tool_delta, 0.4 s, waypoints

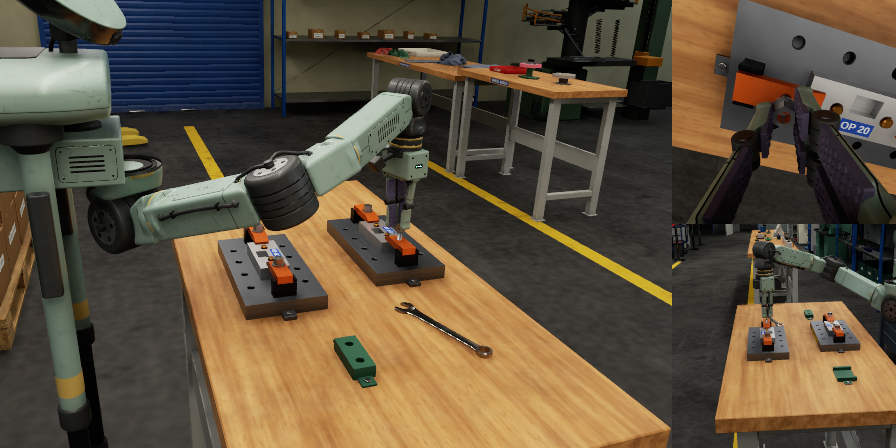R 144 428 1174, 0 100 0, -57 0 82, 16. Base. Camera 540, 1 35 94, 100 -3 0

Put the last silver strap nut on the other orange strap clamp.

R500501508500500500484 B500500500
